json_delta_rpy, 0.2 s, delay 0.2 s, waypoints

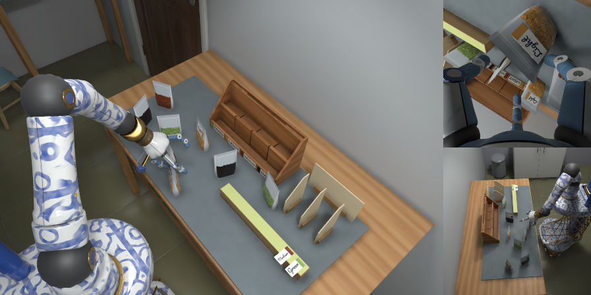R 476 192 137, 44 -36 -82, 30 92 -24, 102, tips 0 -59 147, 51 29 147, -51 30 147. Base. Camera 134 -408 1078, 41 45 -79, 74 -67 0

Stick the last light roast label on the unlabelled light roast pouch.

{"arm": {"position": {"x": -9.3, "y": 6.9, "z": -0.9}, "rotation": {"roll": 1.4, "pitch": 2.8, "yaw": 2.0}, "grip": 0.67, "thumb": {"thumb_x": 0.0, "thumb_y": 6.0, "thumb_z": 0.0}, "index": {"index_x": -6.4, "index_y": -2.8, "index_z": 0.0}, "middle": {"middle_x": 5.0, "middle_y": -3.0, "middle_z": 0.0}}, "base": {"forward": -0.3, "left": -0.3, "turn_left": 0.0}}
